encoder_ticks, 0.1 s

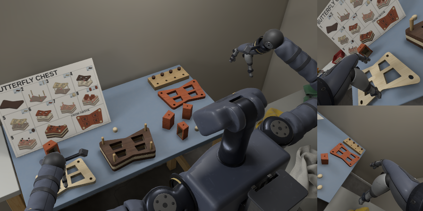R joints 106 94 -75 117 86 -85 28, 421 -448 252, 0 0 -100, 100 -10 0, 96, tips 15 -13 123, 24 106 124, 7 106 125, -10 40 66, -22 39 59. L joints 111 79 -122 114 67 -47 37, 512 368 54, 0 0 -100, -99 12 0, 96, tips 15 12 123, 24 -106 124, 6 -107 125, -10 -40 66, -21 -39 59. Torso joints 674. Base. Camera -297 500 1147, 57 -42 -71, -58 -81 1
3255,3123,1194,3382,3022,1078,2365,96,15,-13,123,24,106,124,7,106,125,-10,40,66,-22,39,59,3314,2951,659,3343,2814,1519,2472,96,15,12,123,24,-106,124,6,-107,125,-10,-40,66,-21,-39,59,674,0,0,2048

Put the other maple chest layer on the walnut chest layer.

3255,3122,1194,3382,3021,1078,2366,96,15,-12,123,24,106,124,7,106,125,-10,40,66,-21,39,59,3303,2948,656,3342,2801,1530,2482,96,15,12,123,24,-106,124,6,-106,125,-10,-40,66,-22,-39,60,674,0,0,2048
